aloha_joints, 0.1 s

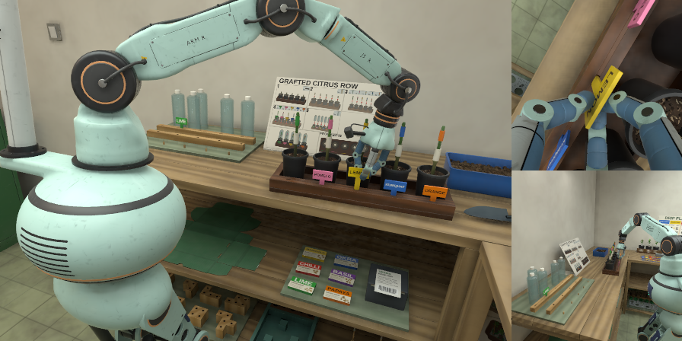R joints 57 59 60 14 67 -68, 352 -505 92, 3 20 -98, 100 6 4, 0, tips 0 -11 147, 5 4 146, -5 4 146. Torso joints 306. Base. Camera -596 -547 474, 86 33 -39, 36 -93 2
[0.998, 1.038, 1.050, 0.237, 1.168, -1.179, 0.00, 0.000, -0.011, 0.147, 0.005, 0.004, 0.146, -0.005, 0.004, 0.146, 0.306, 0.000, 0.000, 0.000]

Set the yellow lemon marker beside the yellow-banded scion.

[0.998, 1.046, 1.049, 0.237, 1.160, -1.181, 0.11, 0.000, 0.009, 0.135, -0.016, -0.010, 0.128, 0.017, -0.010, 0.128, 0.306, 0.000, 0.000, 0.000]
